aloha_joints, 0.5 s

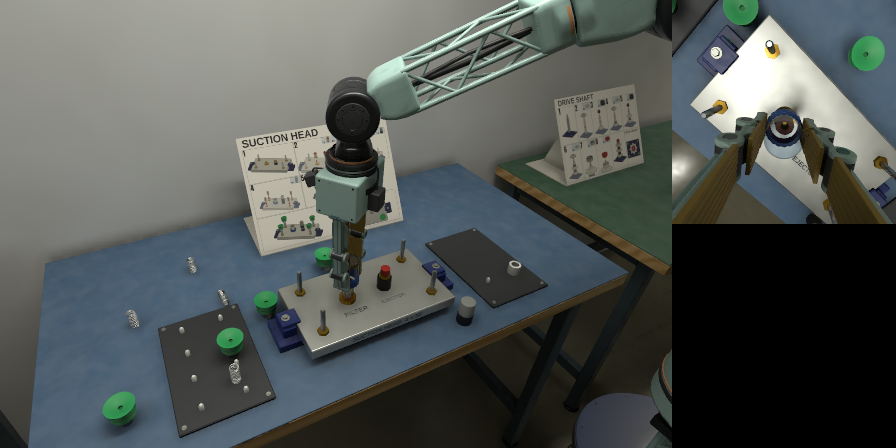R joints 31 44 73 0 63 -156, 818 -483 125, 0 0 -100, -82 -57 0, 46. Torso joints 24. Base. Camera 1161 93 707, -39 -72 -57, -88 47 1
[0.548, 0.771, 1.272, -0.004, 1.098, -2.721, 0.26, 0.024, 0.000, 0.000, 0.000]

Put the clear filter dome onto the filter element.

[0.548, 0.791, 1.301, -0.005, 1.049, -2.720, 0.21, 0.024, 0.000, 0.000, 0.000]
